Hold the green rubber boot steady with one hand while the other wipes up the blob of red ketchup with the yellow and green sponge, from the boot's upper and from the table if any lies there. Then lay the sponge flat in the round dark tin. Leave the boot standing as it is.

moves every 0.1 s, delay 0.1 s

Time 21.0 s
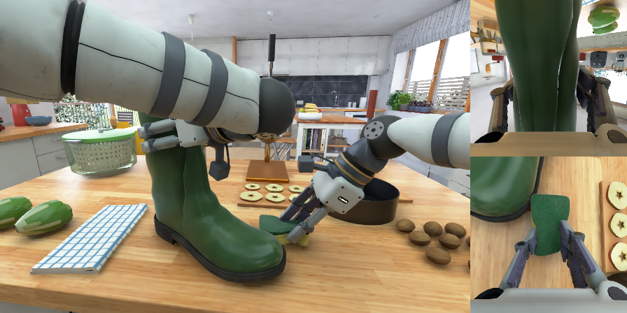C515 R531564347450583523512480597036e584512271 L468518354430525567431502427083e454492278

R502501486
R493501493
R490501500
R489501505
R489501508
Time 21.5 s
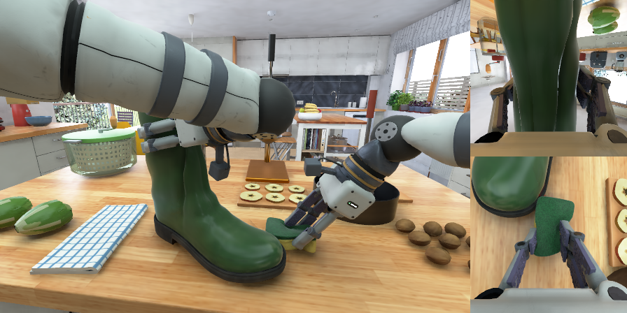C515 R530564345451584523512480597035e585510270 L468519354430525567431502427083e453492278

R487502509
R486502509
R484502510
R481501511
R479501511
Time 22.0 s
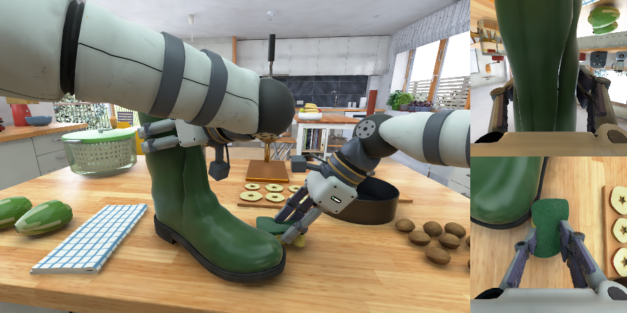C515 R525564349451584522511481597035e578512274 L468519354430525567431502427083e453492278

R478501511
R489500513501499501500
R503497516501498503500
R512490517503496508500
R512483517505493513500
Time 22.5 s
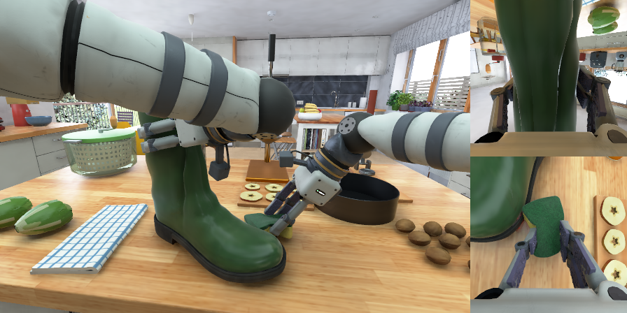C515 R523562356447582522509480598035e573517278 L468518354430525567431502427083e454492278

R508483512505494512500
R503491506503497507500
hold
hold
hold
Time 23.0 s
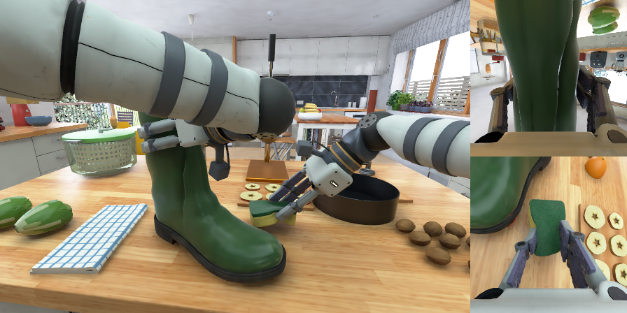C515 R525558359437574522506477597035e573521280 L468518354430525567431502427083e453492278

hold
R498502496499498506500
R497504491497496512500
R496506489496495515500
R496506489496496513500
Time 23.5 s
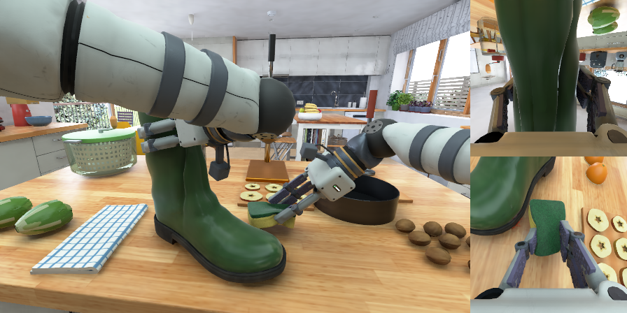C515 R524559356428567518505480598035e577524280 L468518354430525567431502427083e453492278

R494506488498497508500
R495506487
R505504486e521499490
R516502485e524499488
R523500483e527500485
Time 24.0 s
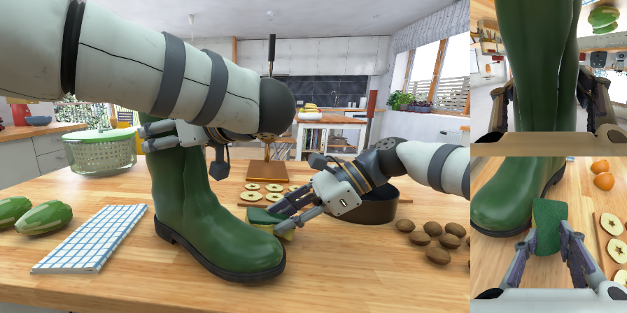C515 R525561350423562515505481598035e587525276 L468519354430525567431502427083e454492278

R521500484499499500500e522499486
R508501492e508499495
R495502503
R485502511
R483501512
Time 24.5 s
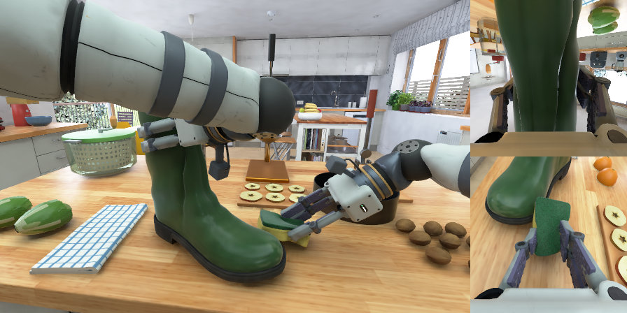C515 R528561348423562514504483598035e589525274 L468518354430525567431502427083e454492278

R482501511
R484500509
R494499503
R506498496
R514497490
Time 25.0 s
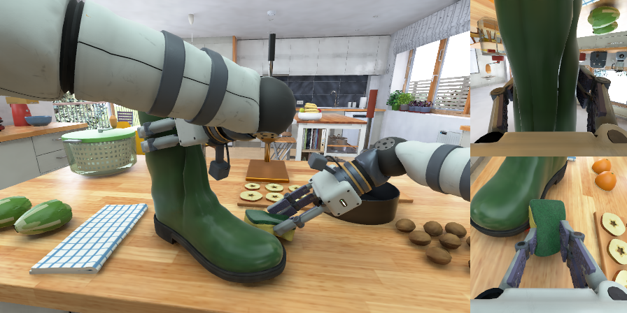C515 R524561351423562514504482598035e585526277 L468518354430525567431502427083e453492278

R516497489
R515499488
R514500489499499499500
R511498496500497495500
R506497504501496489500
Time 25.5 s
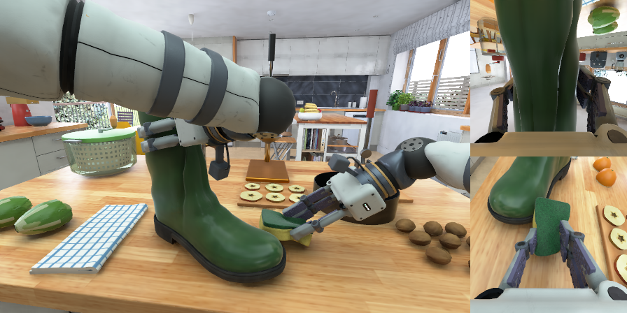C515 R531560346424563514503482598035e591523272 L468518354430525567431502427083e453492278

R502496510502495485500
R501498510502496485500
R501508506501497490500
R501518501
R498517493
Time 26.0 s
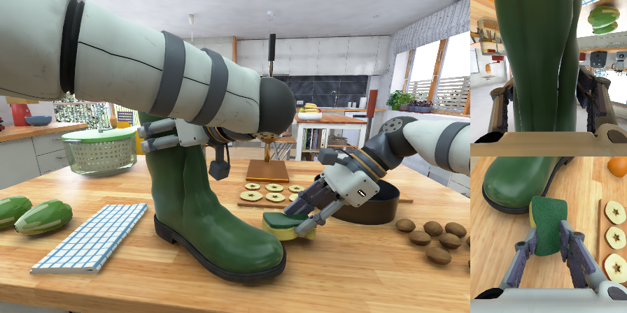C515 R532563349435576511494481598035e582521277 L468518354430525567431502427083e454492278

R493508488e515498491
R485503495e502500498
R480502507
R475503515
R476503515
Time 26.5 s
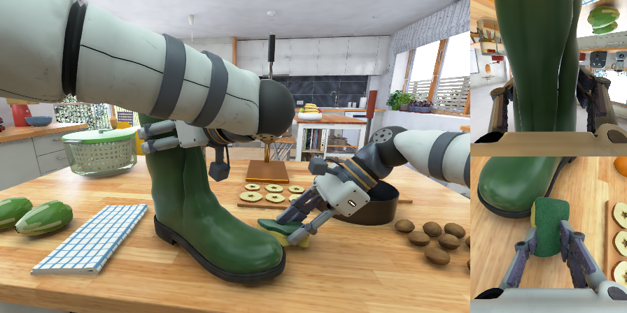C515 R526565350436576511494481598036e580523278 L468519355430525567431502427083e454493278

R490502504
R506501493
R518501484
R518501482
R508502491
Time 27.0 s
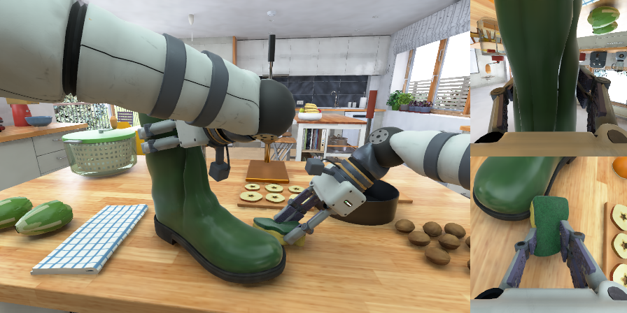C515 R529565348435575512495479598036e585521275 L468519354430525567431502427083e454493278

R495502502
R487502510
R486502513
R495502519
R505501523500501500500
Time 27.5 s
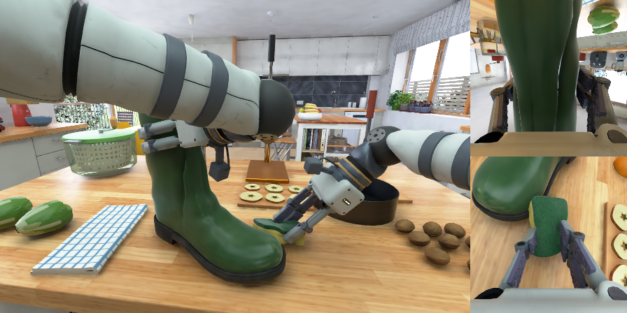C515 R527565351435576511493481598036e578523279 L468519355430525567431502427083e454493278

R510495518500506501500
R510488509499512501500
R509483501498516501500
R508482498497515502500
R506488499498510502500
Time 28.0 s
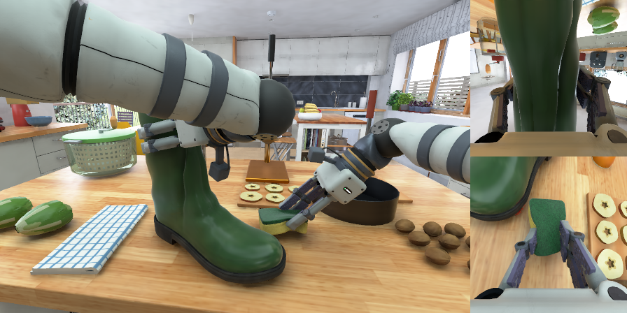C515 R531560356437575520512483598035e579520278 L468519354430525567431502427083e454492278

R503495500
hold
hold
hold
R498501495502495495500
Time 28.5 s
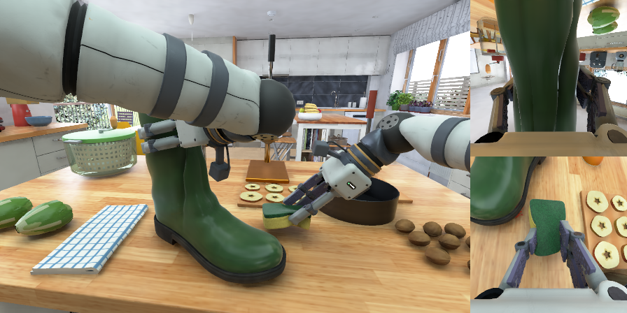C515 R532558356437574522515484598035e580519277 L468519354430525567431502427083e454492278

R497502490503489490500
R496502487503486487500
R497504488502487487500
R498513490502491491500e499498500
R499520492e509503497
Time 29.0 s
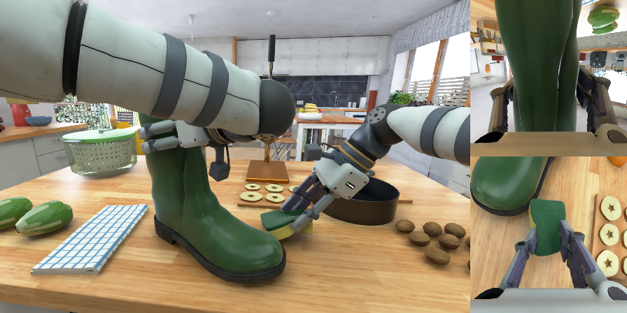C515 R531560350447584515494479598035e577516276 L468519354430525567431502427083e454492278

R498517492e514504495
R496508491e509498496
R493503496e500499500
R491503502
R490502506
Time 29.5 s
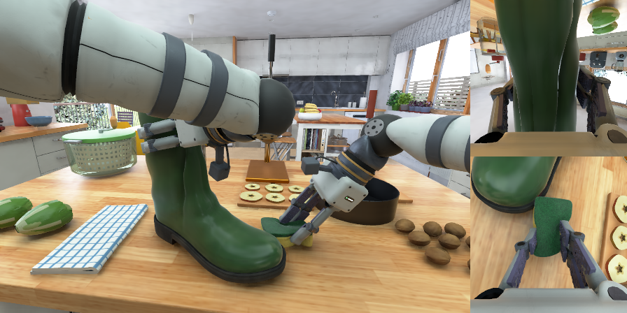C515 R529564349448584515493478597035e580517276 L468519355430525567431502427083e454493278

R488503507
R487502508
R486502508
R485502509
R485502508
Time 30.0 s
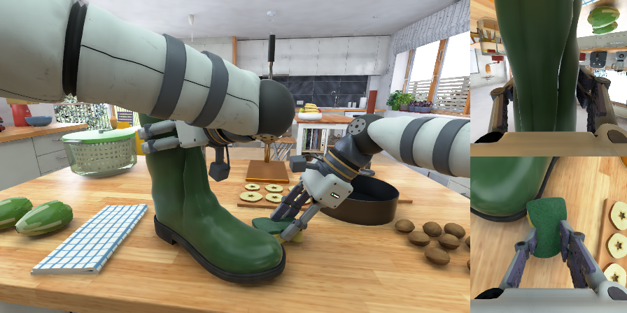C515 R524564352448584515493479597036e573519279 L468519355430525567431502427083e453493278

R494501503
R505501496
R512501492
R514501489
R513501488
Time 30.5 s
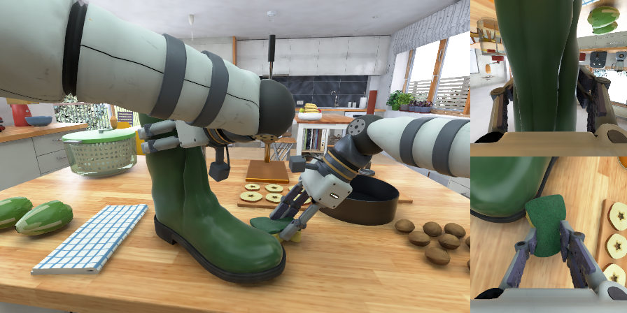C515 R527564351447584516493478597035e577518277 L468519354430525567431502427083e454493278

R511502487
R500502496
R488502506
R479502513
R478502514
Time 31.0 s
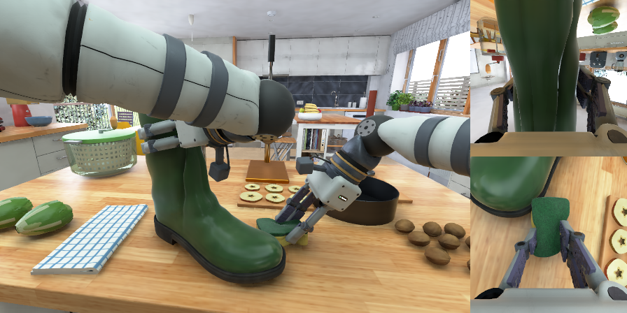C515 R526564351448584515493479597036e576517278 L468519355430525567431502427083e454493278

R489501510
R504502506
R516501506
R521501509500501501500
R517496508498505503500
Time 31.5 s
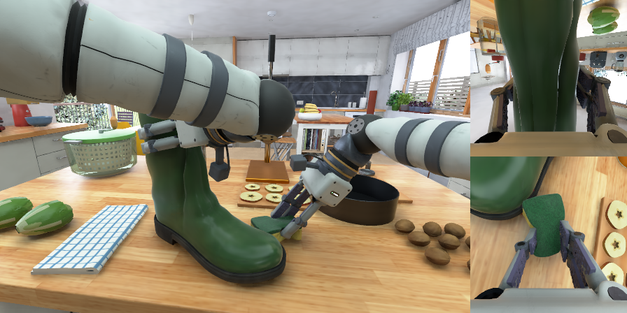C515 R528564355447583515493479597036e572521280 L468519354430525567431502427083e454492278

R511492504497509506500
R507487501497512508500
R507486499498513509500
R507486499497513509500e523496489
R506487499497512509500e520497490
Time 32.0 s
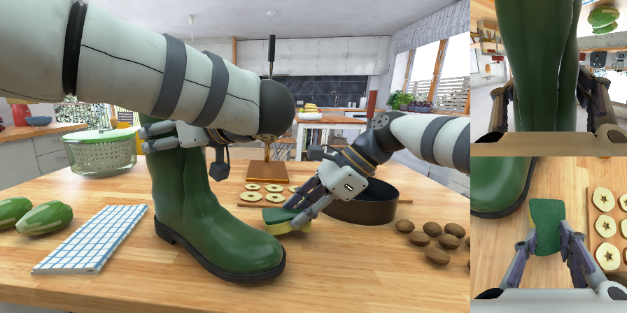C515 R533559355440577522514483598035e580519277 L468519354430525567431502427083e454492278

R504492500498508506500
R501497500499503503500
hold
hold
R500500500
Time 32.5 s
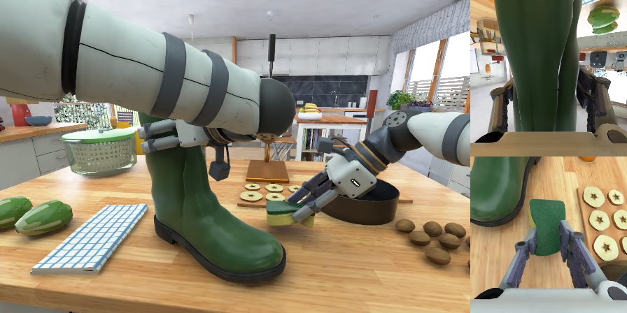C515 R534557355438574524521487597035e583518275 L468519354430525567431502427083e454492278

hold
hold
hold
R503493503500508501500 L500504499498500501537
R508484506500516502500
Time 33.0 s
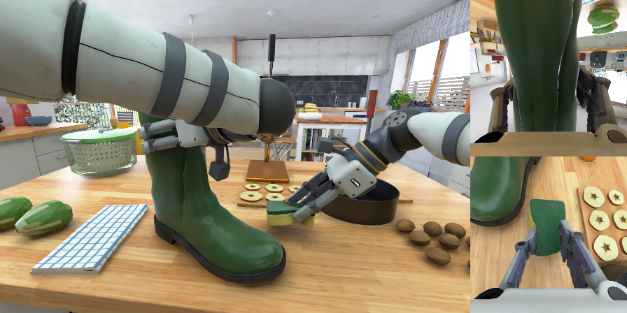C515 R534556355438574526524487596035e583517274 L468519354430525567431502427083e454492278

R513475509500525503500
R517472511500530504500
R523474515500534504500 L500499499
R530481518500535504500
R537491522500536504500e496481488
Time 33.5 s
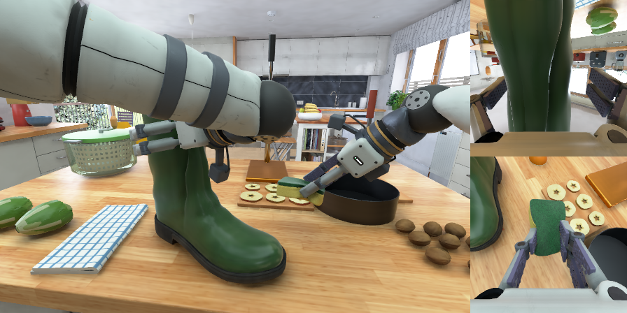C515 R543545362453571553568490573035e586505266 L468519354430526566431500427120e454492278

R542498525500537504500e491485493 L501500500
R546503526500538504500 L507498494
R546505527500537504500e470486504 L514495487
R546507526500537503500e457488510 L523492478e512496493
R544507525500535503500e446495517 L528491473e515496491
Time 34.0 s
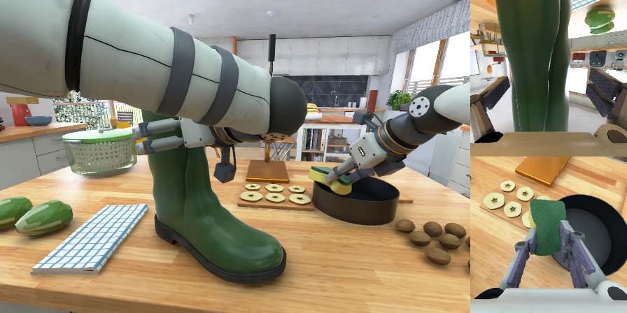C515 R564546374486569571598498522035e577499266 L473518349430526566431500427120e456491276

R537510521499530502500e447506521 L531489471e519496489
R527513518499522501500e456517523 L530490472
R515518513498514500500e471521520 L526490475
R506524510497507500500e484522516 L521493480
R501528507496503500500e493522514 L512496489
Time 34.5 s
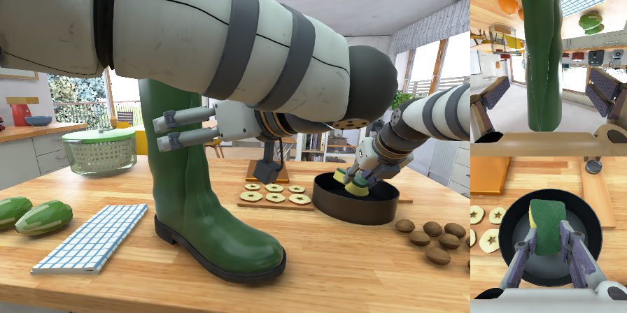C515 R577553381508572569599501488035e560506275 L486513337430526566431500427120e465490271

R500528505495500500500e498521512 L505499496
R500524504496500500500
R500517503497500500500
R500512501498500500500
hold
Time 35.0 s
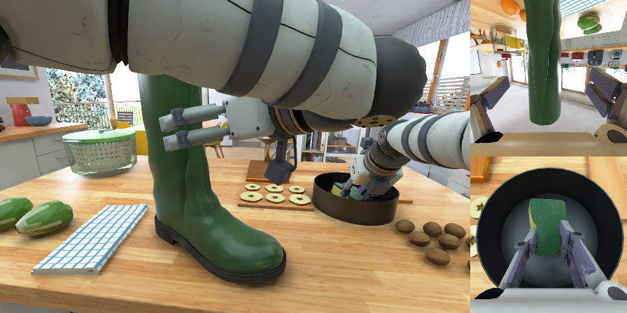C515 R577563383508576565599500487035e560514280 L487513336430526566431500427120e466490271

hold
hold
R500502500499500500540
R499502500499500500540
R499502500500500500540
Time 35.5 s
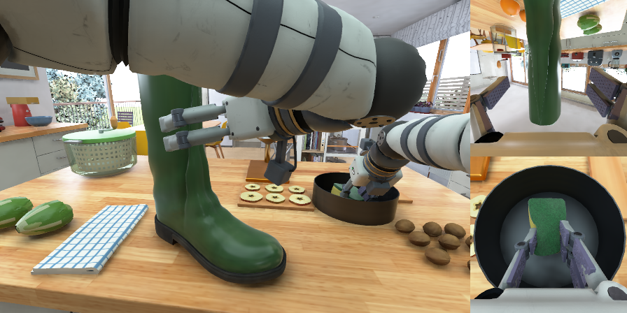C515 R577563383508576564599500487035e560515280 L487513336430526566431500427120e466490271

R500502500500500500540
R500502500500499500540
R500501501500499500526
hold
hold
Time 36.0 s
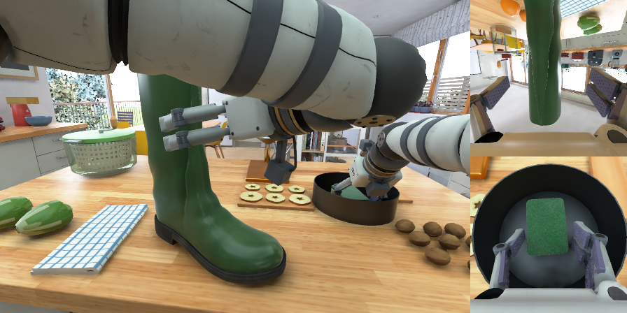C515 R577563383508576565599500488078e560515280 L487513336430526566431500427120e466490271

R500499499
R500491496
R499481491e492484493
R498471485e489475487
R497465479e487469483
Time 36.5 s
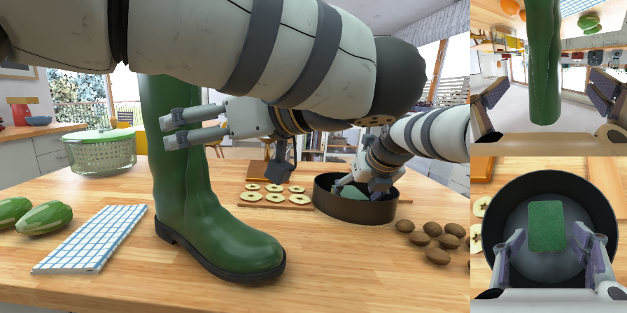C515 R576557380508576565599500488078e557509277 L487513336430526566431500427120e466490271

R497463475e488466478
R497466472
R497472474
R497478479e488481483
R498488487
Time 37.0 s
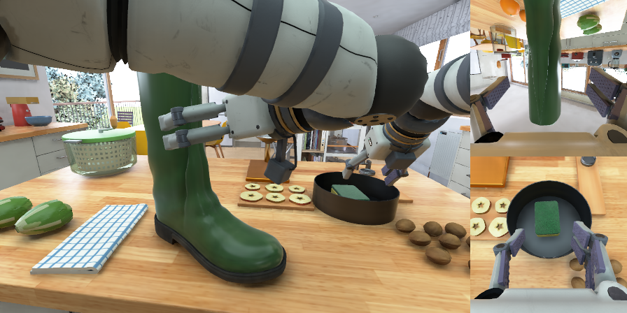C515 R575542368508575565599500488078e552494266 L487512336430526566431500427120e466490271

R499495495
hold
hold
hold
R500500500
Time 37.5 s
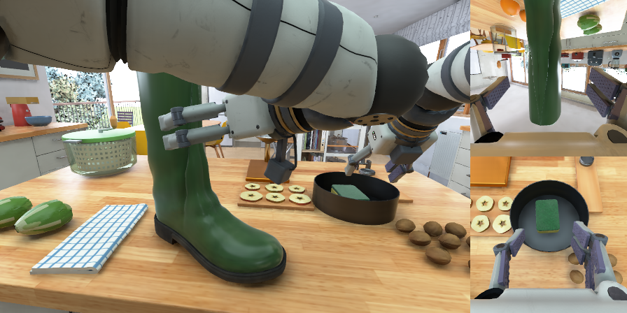C515 R575540367508576565599500488078e551493265 L487512336430526566431500427120e466490270

hold
hold
hold
hold
hold
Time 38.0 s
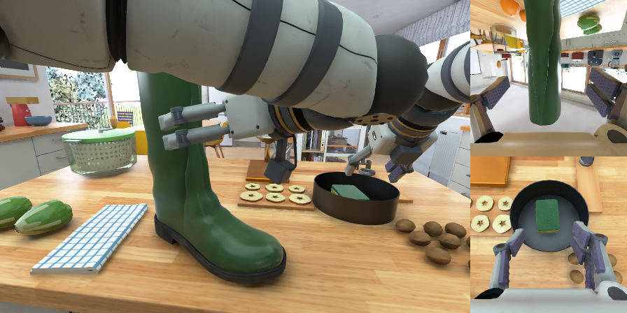C515 R575540367508576565599500488078e551493265 L487512336430526566431500427120e466490270

hold
hold
hold
hold
hold
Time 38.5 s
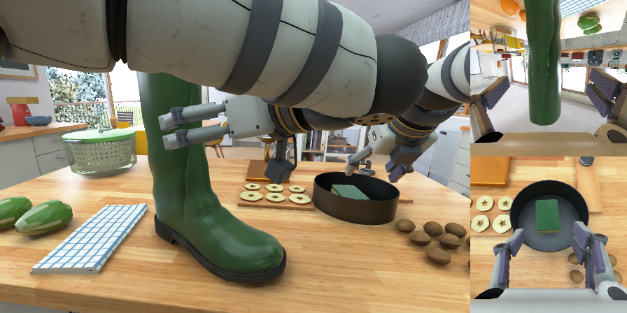C515 R575540367508576565599500488078e551493265 L487512336430526566431500427120e466490270

done
